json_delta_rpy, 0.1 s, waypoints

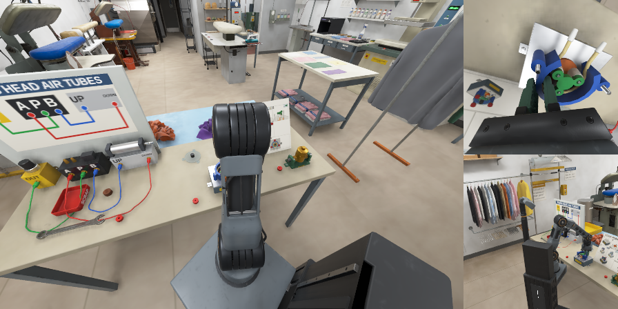R 332 -259 104, 0 0 -100, 0 100 0, 14. Base. Head -48 45. Camera -6 106 665, 47 -52 -71, -74 -67 0

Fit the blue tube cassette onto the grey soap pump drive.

{"arm": {"position": {"x": -0.1, "y": 0.1, "z": -2.7}, "rotation": {"roll": -0.3, "pitch": -0.4, "yaw": -0.5}, "grip": 0.07}, "head": {"pan": 0.1, "tilt": 0.0}}
